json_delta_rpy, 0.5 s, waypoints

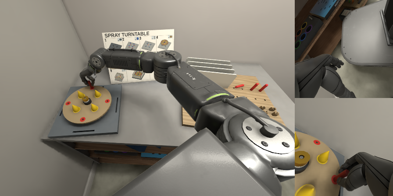R 671 -17 919, 4 8 -100, 71 70 9, 8, tips 13 28 104, 20 49 105, 5 49 105, -9 35 48, -18 35 44. L 110 258 432, -30 35 -89, -57 68 46, 81, tips 13 10 103, 18 -89 104, 3 -90 105, -11 -90 102, -24 -88 86. Base. Head -32 52. Camera 117 -39 1376, 52 -33 -79, -53 -85 0

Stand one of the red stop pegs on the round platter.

{"right": {"position": {"x": -0.1, "y": 0.1, "z": 1.1}, "grip": 0.12, "thumb": {"thumb_x": -0.1, "thumb_y": -1.3, "thumb_z": 0.2}, "index": {"index_x": 0.3, "index_y": 1.4, "index_z": 0.0}, "middle": {"middle_x": 0.0, "middle_y": 1.1, "middle_z": 0.2}, "ring": {"ring_x": 0.8, "ring_y": -0.7, "ring_z": 0.8}, "little": {"little_x": 0.5, "little_y": -0.9, "little_z": 0.7}}, "left": {"position": {"x": 0.0, "y": -0.4, "z": 0.2}, "rotation": {"roll": 0.1, "pitch": -0.1, "yaw": 0.0}}, "base": {"forward": -0.2, "left": -0.3, "turn_left": 0.0}}
